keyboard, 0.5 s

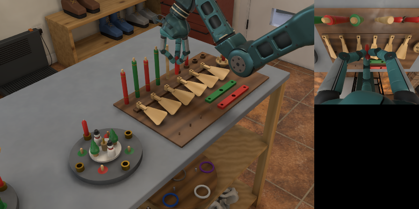R 35 554 989, 0 100 0, 96 0 26, 7, tips 0 -9 151, 12 7 151, -11 7 152. Base. Camera 690, -3 60 80, 100 5 0

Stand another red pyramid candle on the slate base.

> a58 r18 s98 q2 z3
